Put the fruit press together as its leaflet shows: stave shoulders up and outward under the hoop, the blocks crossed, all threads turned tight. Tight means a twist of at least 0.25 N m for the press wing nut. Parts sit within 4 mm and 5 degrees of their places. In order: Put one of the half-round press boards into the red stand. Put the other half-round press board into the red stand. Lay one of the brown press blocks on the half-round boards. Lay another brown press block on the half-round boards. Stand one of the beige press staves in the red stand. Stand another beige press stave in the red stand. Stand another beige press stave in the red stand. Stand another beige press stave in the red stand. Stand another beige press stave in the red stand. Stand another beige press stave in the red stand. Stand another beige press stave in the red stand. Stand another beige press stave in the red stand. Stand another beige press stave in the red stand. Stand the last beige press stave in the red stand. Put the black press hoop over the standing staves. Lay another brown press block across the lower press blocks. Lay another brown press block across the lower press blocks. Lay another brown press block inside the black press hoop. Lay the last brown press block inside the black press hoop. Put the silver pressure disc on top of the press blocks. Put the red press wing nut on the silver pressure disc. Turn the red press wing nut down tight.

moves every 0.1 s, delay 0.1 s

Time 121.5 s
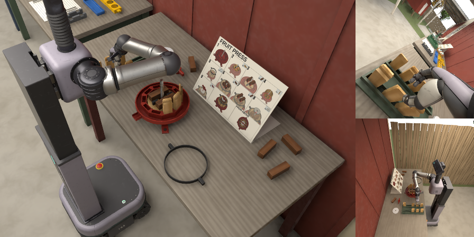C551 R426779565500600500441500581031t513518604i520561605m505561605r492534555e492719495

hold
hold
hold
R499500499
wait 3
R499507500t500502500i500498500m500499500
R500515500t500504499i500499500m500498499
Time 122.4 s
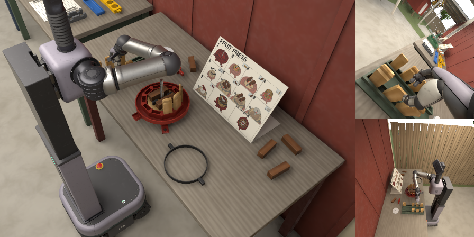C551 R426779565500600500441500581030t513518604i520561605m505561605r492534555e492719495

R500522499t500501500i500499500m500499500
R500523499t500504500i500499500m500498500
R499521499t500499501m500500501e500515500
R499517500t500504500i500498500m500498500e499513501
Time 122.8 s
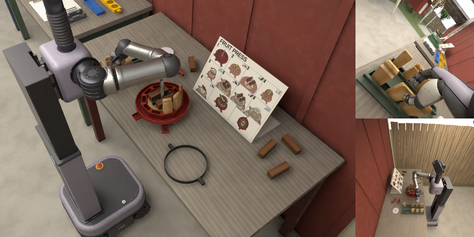C551 R427786565500600500442500581027t513520604i520559605m505559605r492534555e492722495

R499510500t500498500i500500501m500501500e499508501
Re499504501
Ri500501500m500501500
R499500500t500504500i500495500m500496500
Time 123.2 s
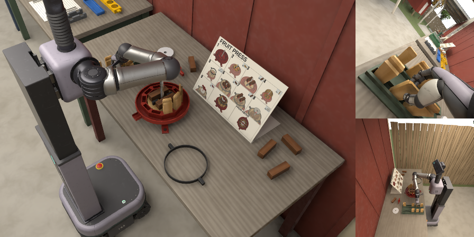C551 R427790565500600500441500581026t513520604i520559606m505559605r492534555e491725496

Ri500494500m500495500
Ri500494500m500495500
Rt500504500i500494500m500495500
Ri500494500m500495500
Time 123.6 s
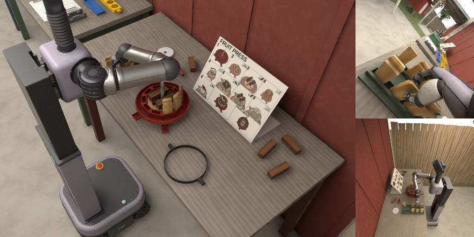C551 R426790565500600500441500581017t513524604i520553606m505554605r492534555e491726496

Rt500503500i500494500m500495500
Rt500499500i500499499m500495500
Rt500503499i499496498m500499499
Rt501511497i499494498m500497498r500500499
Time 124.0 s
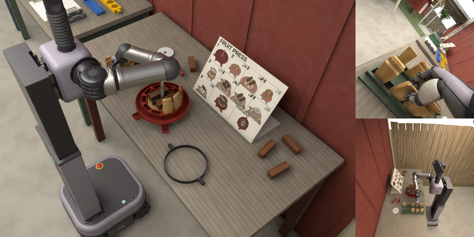C551 R426790565500600500441500581014t513524605i520550606m505550606r492534555e491726496

Rt501518495i498491498m500495497r500500497
Rt502519494i498491497m499493497
Ri498490496
Ri498489496r500500498
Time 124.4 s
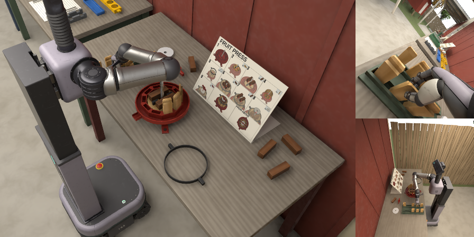C551 R426790565500600500441500581011t513526604i520549606m505550605r492534553e491726496

Rr500500498
Rm500493497r500500498
hold
Rr500500498
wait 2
R500484500t501517494r500501498
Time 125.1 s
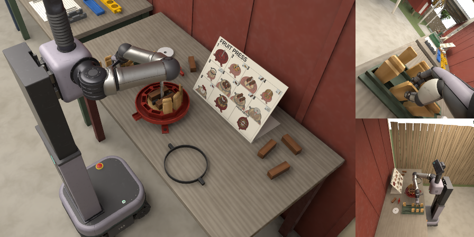C551 R426790565500600500441500581011t513526604i520549606m505550605r492534549e491726496

R501468500500502500500
R505452498500507500500
R511445496499512500500e504471484
R521444492499516500500t502517494r500501500
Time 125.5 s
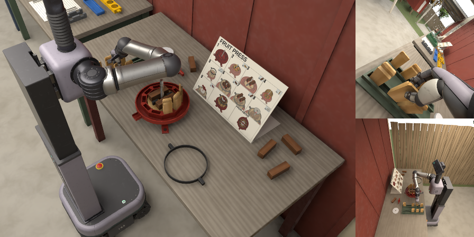C551 R428776564500600500447500585011t512526604i520549606m505550605r492535547e492717493

R530448489500518500500
R539454486500519500500
R545460484500518500500
R550467482500518500500e501489451
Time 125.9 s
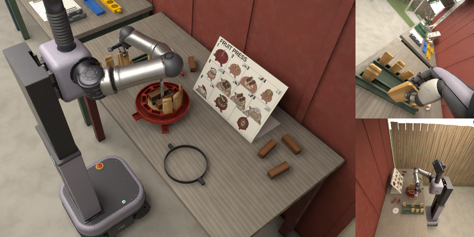C551 R439761561500600500465500594011t512526604i520549606m505550605r492536547e494710483

R552474481500518500500e500496450
R555480480500518500500e497501453
R557486480499518500500e496503454
R558494480499518499500e494505459
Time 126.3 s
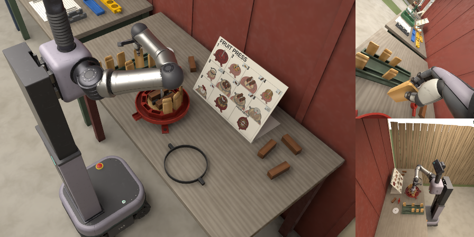C551 R458752554500600500486499599011t512526604i520549606m505550605r492536547e494707465

R558502480499519499500e494510463
R556513481500519499500e493511467
R552523482500519500500e494515472
R542535486500518500500
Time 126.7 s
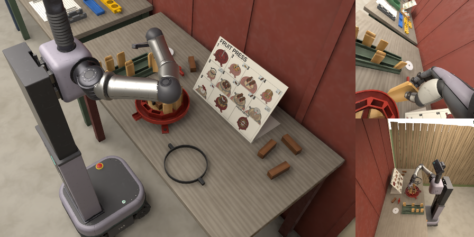C551 R478754547500600500509500600011t512526604i520549606m505550605r492536547e492710451

R530543489499517500500
R517541494500513499500
R508532497500509499500
R501518500
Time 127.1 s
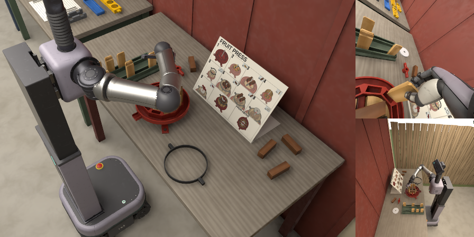C551 R489768543500600500527500596011t512526604i520549606m505550605r492536547e491716446

hold
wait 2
R499499500
hold
R499501501500503501500
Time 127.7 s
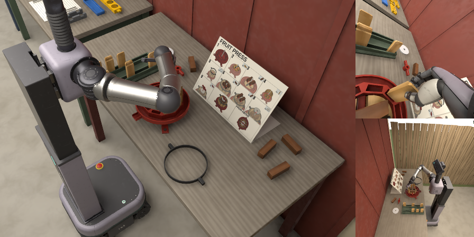C551 R489771543500600500530500596011t512526604i520549606m505550605r492536547e491717447

R498502502501505502500
R498504502
R498505501
R499506500500501500500
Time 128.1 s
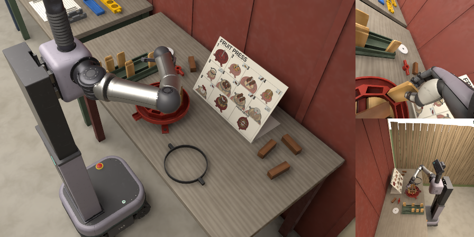C551 R489772543498600501534500594011t512526604i520549606m505550605r492536547e491717447

R499506500t503517494
R499506500
R499506501
R499506501
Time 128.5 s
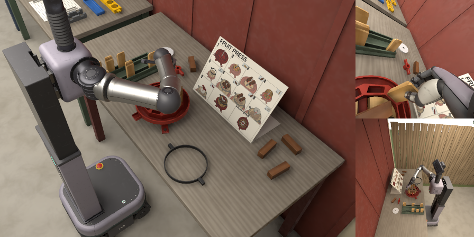C551 R489775543498600501534500594011t512526604i520549606m505550605r492536547e492718447

R499505500
R499505500
R499505500
R499506501
